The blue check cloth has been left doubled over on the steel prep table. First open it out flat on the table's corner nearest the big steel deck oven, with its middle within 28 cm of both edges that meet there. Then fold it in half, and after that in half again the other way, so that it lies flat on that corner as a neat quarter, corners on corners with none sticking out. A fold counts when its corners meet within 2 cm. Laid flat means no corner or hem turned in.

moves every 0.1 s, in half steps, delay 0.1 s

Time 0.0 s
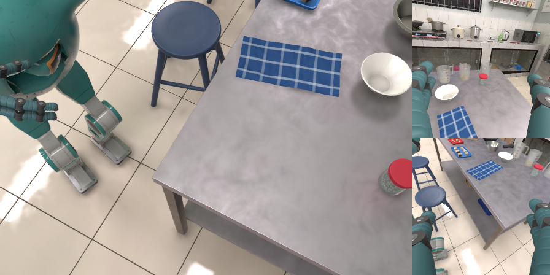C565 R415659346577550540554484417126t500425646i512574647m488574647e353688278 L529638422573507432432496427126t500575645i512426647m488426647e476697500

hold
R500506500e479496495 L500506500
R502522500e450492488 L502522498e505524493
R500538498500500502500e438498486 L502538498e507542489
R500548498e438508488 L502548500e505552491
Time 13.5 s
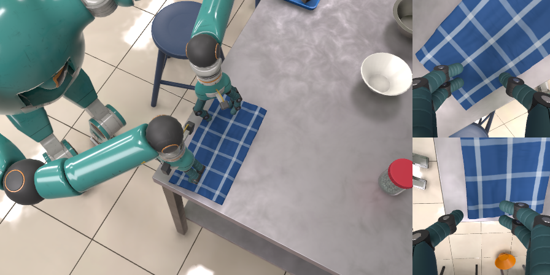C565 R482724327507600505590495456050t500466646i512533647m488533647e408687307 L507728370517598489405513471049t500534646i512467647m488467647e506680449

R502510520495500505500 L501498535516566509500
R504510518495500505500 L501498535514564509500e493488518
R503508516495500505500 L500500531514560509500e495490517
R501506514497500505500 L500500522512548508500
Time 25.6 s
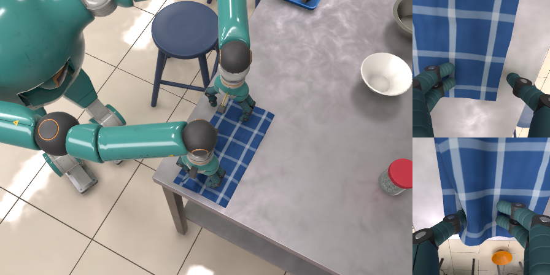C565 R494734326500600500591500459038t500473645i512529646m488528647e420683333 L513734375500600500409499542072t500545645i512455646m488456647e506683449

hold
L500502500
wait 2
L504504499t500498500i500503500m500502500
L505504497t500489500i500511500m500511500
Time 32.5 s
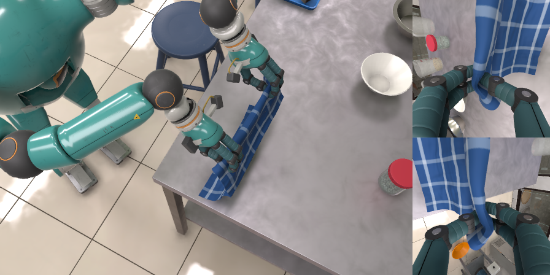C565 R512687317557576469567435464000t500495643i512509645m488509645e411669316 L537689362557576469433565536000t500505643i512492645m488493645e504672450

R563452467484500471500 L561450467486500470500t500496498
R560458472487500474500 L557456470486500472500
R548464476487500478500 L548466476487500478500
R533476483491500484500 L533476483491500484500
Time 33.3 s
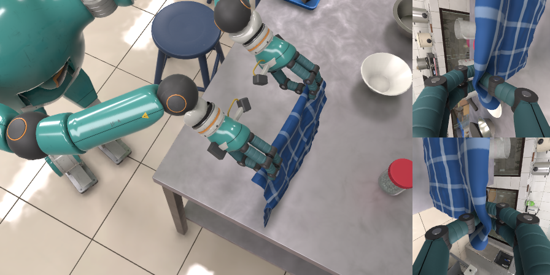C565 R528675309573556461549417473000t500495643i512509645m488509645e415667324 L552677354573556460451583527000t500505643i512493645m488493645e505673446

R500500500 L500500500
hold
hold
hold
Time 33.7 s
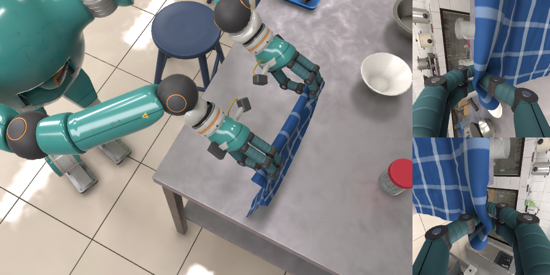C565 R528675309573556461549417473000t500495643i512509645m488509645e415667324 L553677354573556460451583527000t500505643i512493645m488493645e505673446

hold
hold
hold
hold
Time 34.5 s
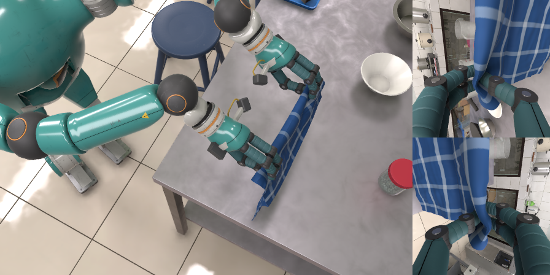C565 R528675309573556461549417473000t500495643i512509645m488509645e415667324 L552677354573556460451583527000t500505643i512493645m488493645e505673446

hold
hold
hold
hold
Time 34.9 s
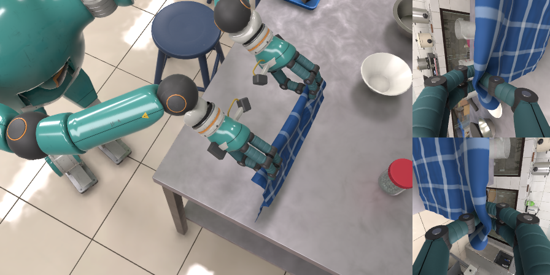C565 R528675309573556461549417473000t500495643i512509645m488509645e415667324 L552677354573556460451583527000t500505643i512493645m488493645e505673446

hold
hold
hold
hold
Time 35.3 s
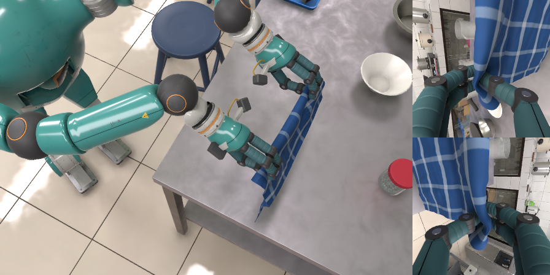C565 R528675309573556461549417473000t500495643i512509645m488509645e415667324 L552677354573556460451583527000t500505643i512493645m488493645e505673446

hold
hold
hold
hold
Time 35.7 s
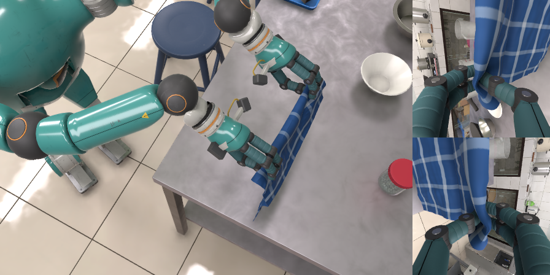C565 R528675309573556461549417473000t500495643i512509645m488509645e415667324 L552677354573556460451583527000t500505643i512493645m488493645e505673446

hold
hold
hold
hold
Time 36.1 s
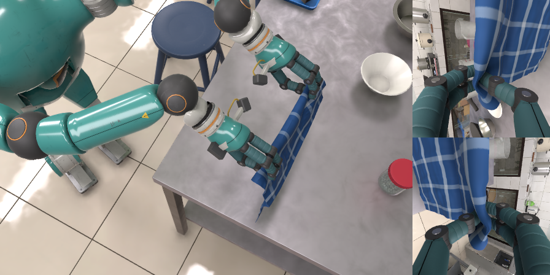C565 R528675309573556461549417473000t500495643i512509645m488509645e415667324 L552677354573556460451583527000t500505643i512493645m488493645e505673446

hold
hold
hold
hold
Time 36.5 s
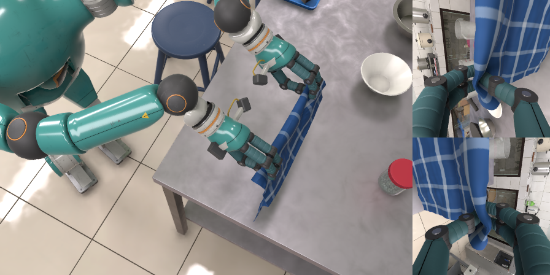C565 R528675309573556461549417473000t500495643i512509645m488509645e415667324 L552677354573556460451583527000t500505643i512493645m488493645e505673446

hold
hold
hold
hold
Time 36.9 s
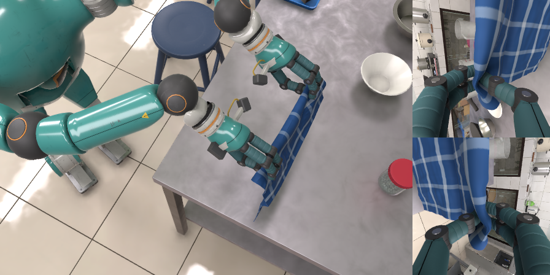C565 R528675309573556461549417473000t500495643i512509645m488509645e415667324 L552677354573556460451583527000t500505643i512493645m488493645e505673446

hold
hold
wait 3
R489512506501500506500e494496491 L487512507503500505500
R476524513504500511500 L474524513506500511500e497492513
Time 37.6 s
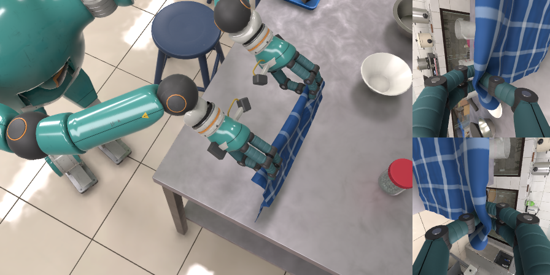C565 R528675309573556461549417473000t500495643i512509645m488509645e415667324 L552677354573556460451583527000t500505643i512493645m488493645e505673446

R463524518509500516500 L465524519509498516500
R456522523513500522500 L456520523511498522500
R446522527513500526500 L445522530513500526500
R437528533514500528500 L438526535516500527500
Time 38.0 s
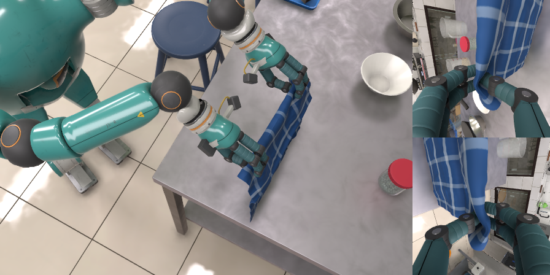C565 R520680313566566465558425468000t500495643i512509645m488509645e413667320 L545682358566566465442575531000t500505643i512493645m488493645e504672448

R433534534514500528500 L433536534514500528500
R433544534513500526500 L435546534513500526500
R435552534513500522500e485522466 L439554533513500522500
R439560533510500518500e483524467 L441556530510500518500
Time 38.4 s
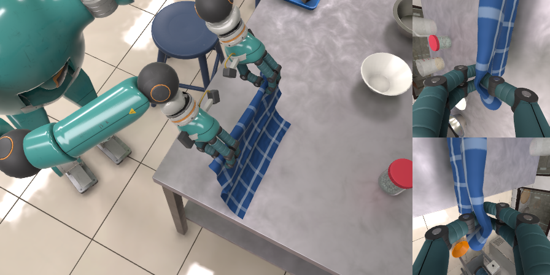C565 R506688320551581472572442462000t500495643i512509645m488509645e410669314 L530690366551581472428558538000t500505643i512493645m488493645e504671451

R441566530509500516500 L443562530508500517500
R443568530509500516500 L445568530508500517500
R445570530509500516500 L445570530509500516500
R446570527508502517500 L447570529509500516500
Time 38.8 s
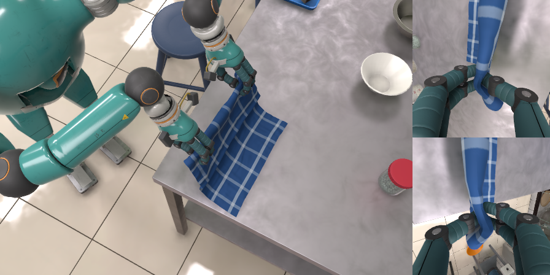C565 R493702328541589478578454458000t500495643i512509645m488509645e407676307 L517704373541589478422546542000t500505643i512493645m488493645e503672457

R446570527509500516500 L448572527508500517500
R449570529509500516500 L450572526508500517500
R452564526508500517500 L452564526509500514500
R454554526507500515500e489528488 L454554526509500514500
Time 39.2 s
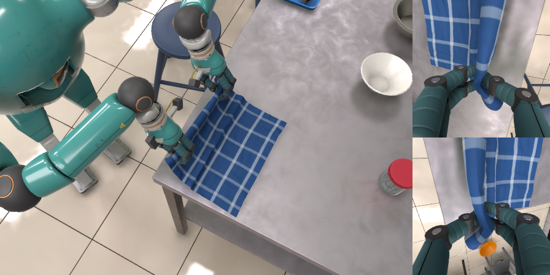C565 R481718334530594484583466455000t500495643i512509645m488509645e404685303 L505719379530594484417534544000t500505643i512493645m488493645e502674462

R456542523506500511500 L456542523507500513500
R455532521506500511500 L458532523504500509500
R463522520506500509500 L463522520504500507500
R473514516504500507500e495500495 L472514514504500507500
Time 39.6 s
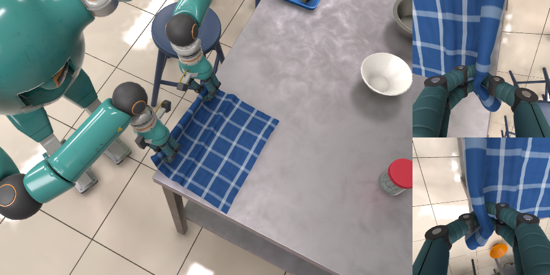C565 R471728339521597489586476454000t500495643i512509645m488509645e402691301 L495729385522597489414524546000t500505643i512493645m488493645e501675464

R485508507e497490496 L485508507
hold
hold
hold
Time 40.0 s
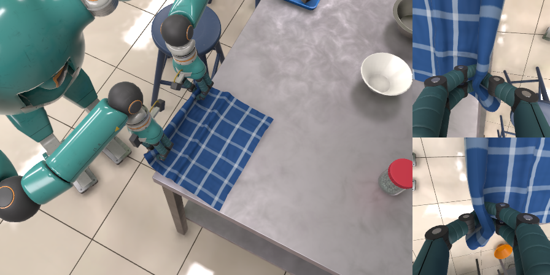C565 R467730341518598490586479454000t500495643i512509645m488509645e401691300 L491731387518598490414521546000t500505643i512493645m488493645e501675465

hold
R498498502 L498496500
R496496503t500496500i500504500m500503500 L496494503t500505501i500496501m500496501
R496494503t500479503i500518502m500518502 L496494503t500521503i500481502m500481502
R498492500t500469502i500526501m500525501 L498494502t500532503i500471502m500475502
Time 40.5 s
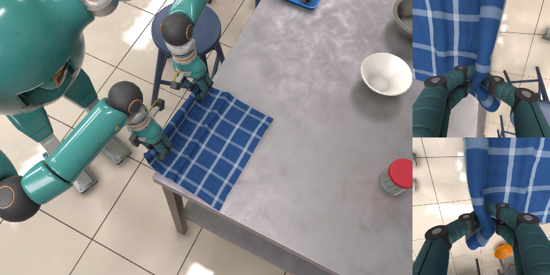C565 R467730342518598490586479454000t500494643i512509645m488509645e401691300 L491731387518598490414521546000t500506643i512492645m488492645e501675465

R498494500t500471502i500525501m500525501 L498494500t500528501i500475500m500474500
R498494500t500483500 L498494500i500484500m500483500
R500494500 L500494500i500493499
R500492500 L502492500
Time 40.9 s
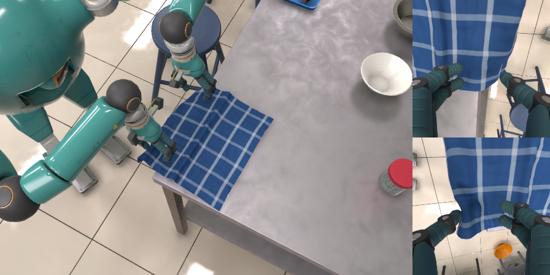C565 R466728342518598490586479454054t500463646i512535647m488535647e401690300 L491729388518598490414521546055t500537646i512465647m488465647e500674465

R502490500500500498500e497486496 L502488500
R504484499497500495500e495472495 L504482497500500498500
R513466493493500487500e498458498 L513466491497500496500
R526452487490500482500e496458499 L525454485496502493500e501490494
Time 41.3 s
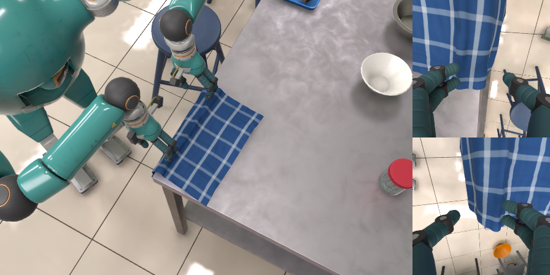C565 R467726342520597489586477454059t500461646i512538647m488537647e401687299 L491727387519598490414521546060t500539645i512462646m488462647e500674465

R546462476489500478500 L548462474496500491500e505496485
R567480468487500476500 L570480461496500491500e509504476
R580496463487500474500 L582500451494500491500
R584500462486500472500 L586506450494500489500
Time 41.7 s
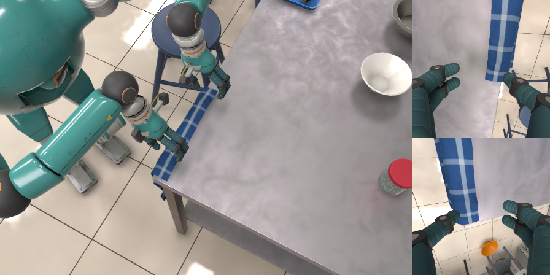C565 R477718337535592481581460456059t500461646i512538647m488538647e401681300 L501719382524596487415528546060t500539645i512462646m488462647e501673462

R584504461486500472500 L586508450496500489500
R586504460487500474500 L587508448494500489500
R586506460487500474500 L587510448494500489500
R584506461487500474500 L586510450494500489500
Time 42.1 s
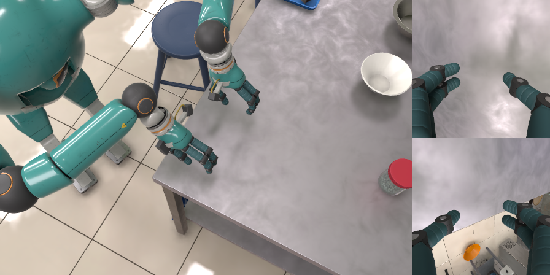C565 R496718328552581472571441461059t500461646i512538647m488538647e404683303 L520721370531594483418535544060t500539645i512462646m488462647e504678454

R572506465487498476500 L575508456496500489500
R560506474490498480500 L560506465496500491500
R539502482495500487500 L538504476
R521502492496500493500 L520502488497500496500
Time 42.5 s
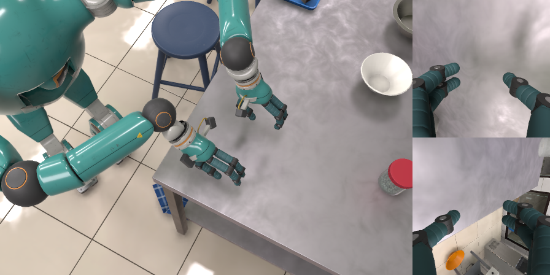C565 R512719320564568465560427468059t500461646i512538647m488538647e408687307 L537722361537591481420542543060t500539645i512462646m488462647e506682445

R507500496 L507500496
L502500500
hold
hold
L500500500 E498508
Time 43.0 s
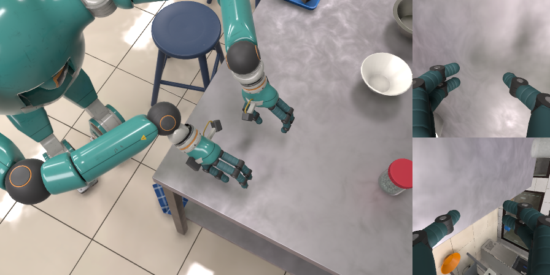C565 R514719318566566464558424469059t500461646i512538647m488538647e408688308 L540723359539590479421544542060t500539645i512462646m488462647e507683444

E491532
E482565
E473597
E468616
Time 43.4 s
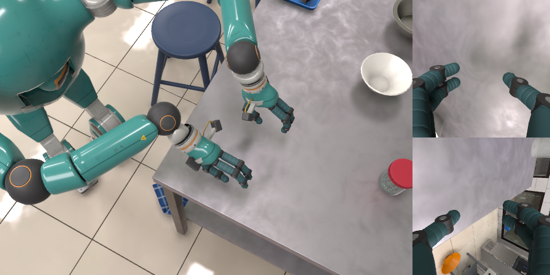C565 R514719318566566464558424469059t500461646i512538647m488538647e408688308 L540723359539590479421544542060t500539645i512462646m488462647e507683444

E467616
E472598
E482564
hold
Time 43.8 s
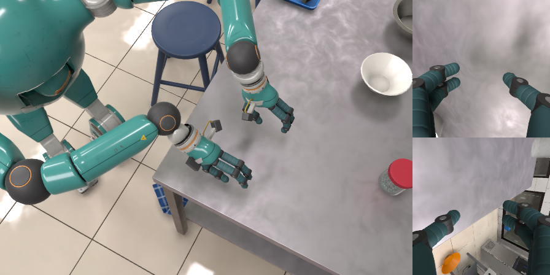C565 R514719318566566464558424469059t500461646i512538647m488538647e408688308 L540723359539590479421544542060t500539645i512462646m488462647e507683444

hold
hold
hold
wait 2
R487496499505500502500t500503500i500497500m500497500 L486498504501500502500t500502500i500497500m500497500
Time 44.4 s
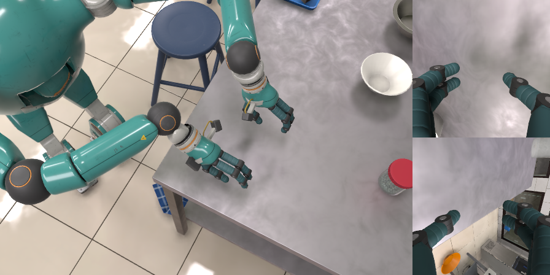C565 R514719318566566464558424469059t500461646i512538647m488538647e408688308 L540723359539590479421544542060t500539645i512462646m488462647e507683444

R469488498509500505500i500498500m500498500 L469494509502500504500t500503500
R446478497515502509500t500506499i500496499m500495499 L449488517502500506500
R429472497521502513500t500501500i500499500m500499500 L429486523504498509500e497482519
R416468496525500513500t500505499i500496499m500496499 L416486527507498510500
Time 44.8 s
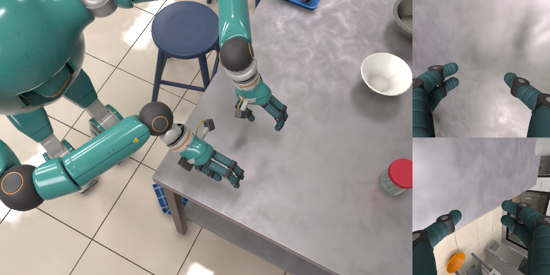C565 R508716318564570468560429464054t500464646i512536647m488535647e405687303 L533721361537591480420542543065t500542645i512460646m488460647e506681446

R411466494526500515500t500501500i500498500m500499500 L410484529507498510500
R409466495527502517500t500504500i500498500m500497500e451482456 L408484530505498513500
R409468495527502517500t500499500m500500501e447484457 L410484529505498513500
R408474493526500515500e444490459 L408484530507498512500e497480503
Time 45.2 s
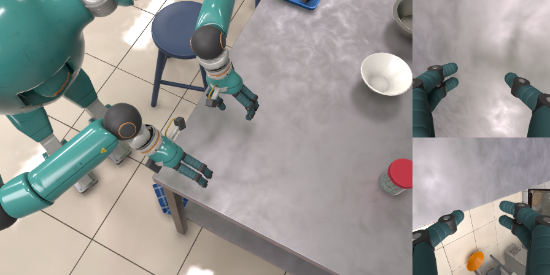C565 R489709318556581483567444451048t500467645i512533646m488533646e394683293 L514718367530594484416534543065t500542645i512460646m488459647e505678449

R407480489525500513500m500501500 L407486526507498512500e498482496
R404490484522498510500 L406496524506498515500
R403498482518496507500 L405506523507498517500
R405506479518496506500 L407512517509496516500
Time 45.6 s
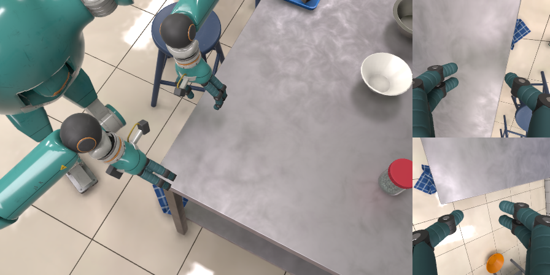C565 R468705316549587498571459443049t500466645i512533646m488533647e380683283 L493715374522597489413524543065t500542645i512460646m488459647e505675449

R406508479517496504500 L409518517510496518500
R406510477517496504500 L409522515508498518500
R405510479517496504500 L410528514508498518500e503508466
R405510479517496504500 L419544513507496517500e504516468
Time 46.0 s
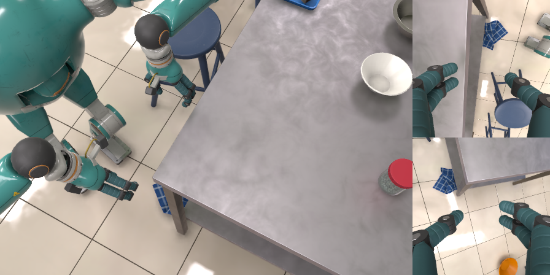C565 R444707312546588512574469440050t500466645i512533646m488533647e353688275 L470720378508600496410509542065t500542645i512460646m488459647e506677441

R406512477517496504500 L432562509508496514500e504526468
R408512478517498504500 L458580504
R411508479514498503500 L480592500
R428508485512496503500 L492598501
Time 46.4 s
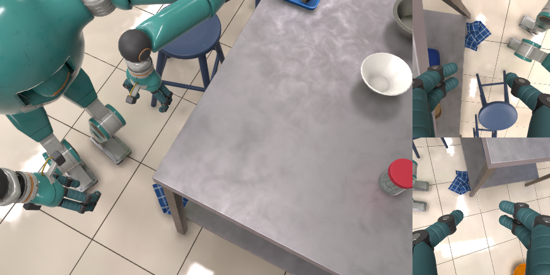C565 R426709308545587522576477439050t500466645i512533646m488533647e334688274 L458732380501600500408501540065t500542645i512460646m488459647e507682436

R447506488510496502500 L496596500
R466504492507498501500 L497588499
R481502495 L499574498
L500550500
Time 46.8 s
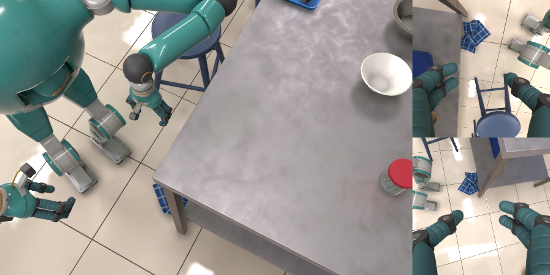C565 R414710305543585529577482439050t500466645i512533646m488533647e318685277 L457753380500600500408500540065t500542645i512460646m488459647e507695435

R500500500501500502500 L500528500e499512498
L500512500e502500499
hold
hold
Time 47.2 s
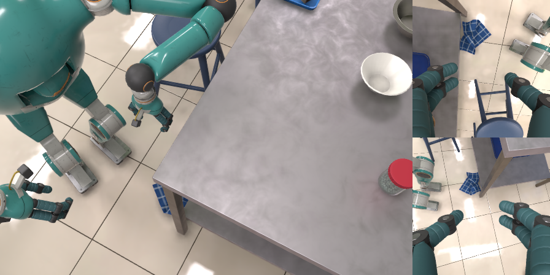C565 R413710305543585530577483439050t500466645i512533646m488533647e318685278 L457760380500600500408500540065t500542645i512460646m488459647e507699435

hold
L502516504
L503534512500496500500
L505558522500494500500
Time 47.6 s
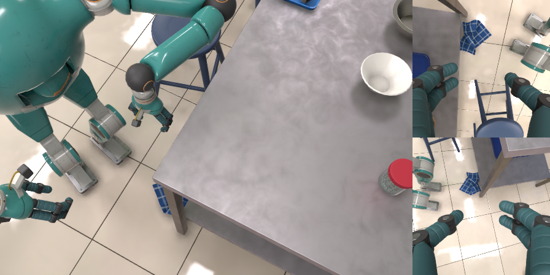C565 R413710305543585530577483439050t500466645i512533646m488533647e318685277 L457763380500600500408500540065t500542645i512460646m488459647e506701437

L505578528500492500500
L507590532500490500500
L506596534500490500500
L505596533500492500500
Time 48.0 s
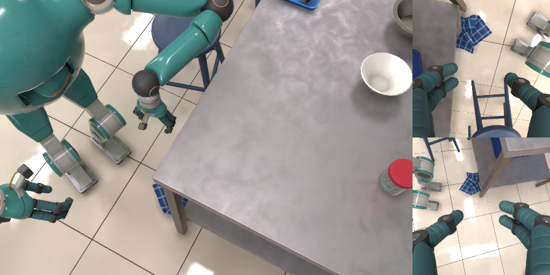C565 R413710305543585530577483439050t500466645i512533646m488533647e318685277 L458778386500600500406500535065t500542645i512460646m488459647e505707442

L504596529498490501500e487538527
L501590523498478501500
L499582518499466498500
L497574512499452498500
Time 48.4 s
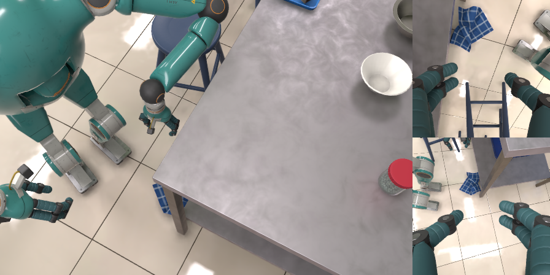C565 R413710305543585530577483439050t500466645i512533646m488533647e318686277 L458798392499600500403499524065t500542645i512460646m488459647e502716448

L493570505500442500500
L492566501500440500500
L490566498500438500500
Re496490502 L489564494497438499500
